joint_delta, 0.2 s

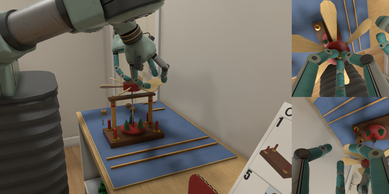R joints 115 43 -104 129 -129 83 124, 495 -141 252, 52 15 -84, -50 85 -15, 43, tips 0 -30 146, 25 15 147, -26 15 147. L joints 96 19 -80 106 -116 100 -18, 457 -31 235, 8 -28 -96, 25 -92 29, 8, tips 0 10 146, 12 -6 146, -11 -7 145. Torso joints 365. Base. Camera 179 -814 447, 37 87 -32, 92 -39 0

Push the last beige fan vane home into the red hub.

R539569502462571494382501t500500500i500500500m500500500 L499500499500499499500492t500496498i495504497m503501499 B500500500
